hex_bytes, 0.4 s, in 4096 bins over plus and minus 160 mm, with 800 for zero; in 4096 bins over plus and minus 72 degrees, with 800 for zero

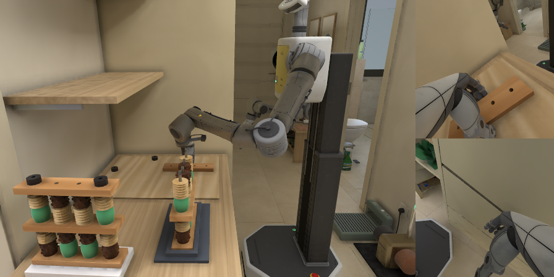R 249 558 1603, 38 93 0, -93 38 0, 104, tips 9 -10 133, 25 112 135, 7 113 135, -11 113 131. L -85 496 1129, 0 100 0, -3 0 -100, 68, tips 12 -9 134, 25 -93 135, 7 -93 135, -11 -94 131. Base. Camera 1400, 0 31 95, 100 1 0

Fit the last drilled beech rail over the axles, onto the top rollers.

8008008008008008000008008008008008008008008008008008008008028008078008008006E68107AE7FF8008458097FF844802801844800800800800
